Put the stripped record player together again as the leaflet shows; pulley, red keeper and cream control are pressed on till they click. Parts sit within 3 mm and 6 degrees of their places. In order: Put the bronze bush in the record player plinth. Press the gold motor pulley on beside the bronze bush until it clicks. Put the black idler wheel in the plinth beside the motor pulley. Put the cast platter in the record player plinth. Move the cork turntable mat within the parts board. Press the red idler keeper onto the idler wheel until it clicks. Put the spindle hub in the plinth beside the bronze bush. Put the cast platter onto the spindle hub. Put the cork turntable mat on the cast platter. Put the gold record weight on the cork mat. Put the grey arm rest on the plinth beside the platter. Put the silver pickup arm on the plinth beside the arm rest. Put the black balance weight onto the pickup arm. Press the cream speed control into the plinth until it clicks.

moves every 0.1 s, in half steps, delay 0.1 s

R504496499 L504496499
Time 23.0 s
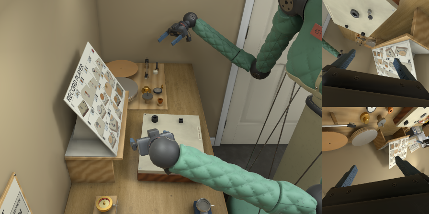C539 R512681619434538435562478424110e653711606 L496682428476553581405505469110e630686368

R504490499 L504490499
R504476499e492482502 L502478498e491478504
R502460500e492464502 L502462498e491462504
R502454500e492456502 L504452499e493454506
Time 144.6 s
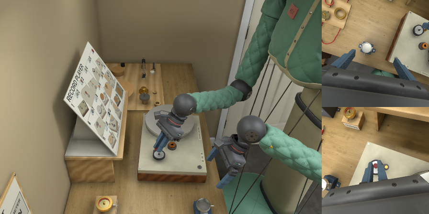C539 R504718446455584470445500584013e611711550 L554703407459591493484500599110e692693382

R501496502
hold
hold
hold
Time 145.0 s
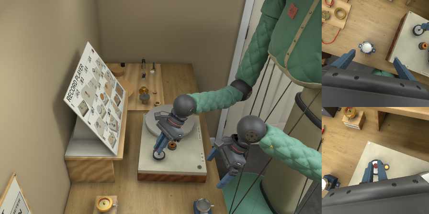C539 R504718446455584470445500583013e611711550 L554703407459591493484500599110e692693381

R501496502
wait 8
R503498501
R505502502
R508504503
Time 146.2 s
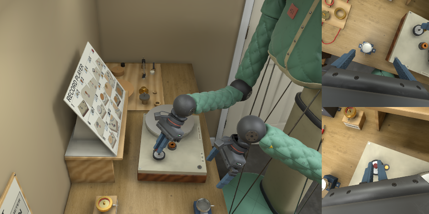C539 R505718446455584470445500583013e612711550 L554703407459591493484500599110e692693381

R509506504502500499500
R506508504
R504508503
R501508502
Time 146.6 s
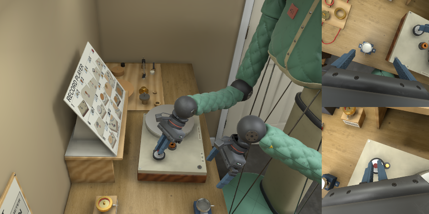C539 R506720446455584471445500583013e612711551 L554703407459591493484500599110e692693381

R501508502
hold
hold
hold
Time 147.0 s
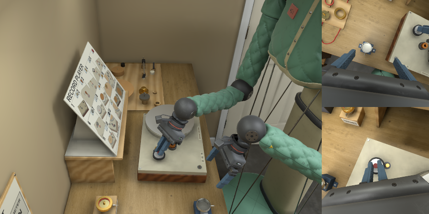C539 R506722446455585471445500583013e613711551 L554703407459591493484500599110e692693381

R501502502
R501508502
R501514502
R501518502
R501520502
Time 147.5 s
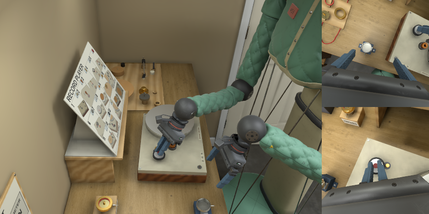C539 R506722446455584470445500583013e613711551 L554703407459591493484500599110e692693381

R501522502 L500498500
hold
R501520502
R503508501
